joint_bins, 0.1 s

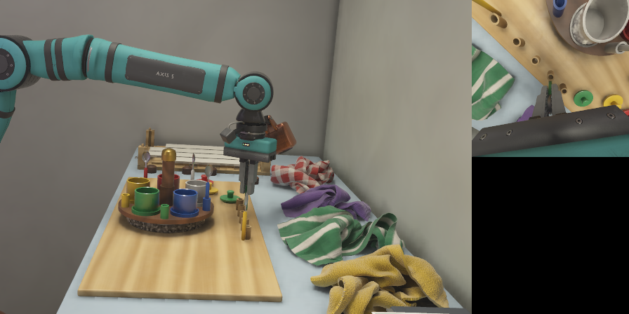R joints 3 19 78 0 83 -68, 849 -48 77, 0 0 -100, -90 43 0, 7. Camera 797 -1296 428, 2 98 -22, 100 0 7

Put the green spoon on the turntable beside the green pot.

129 125 126 128 133 128 0
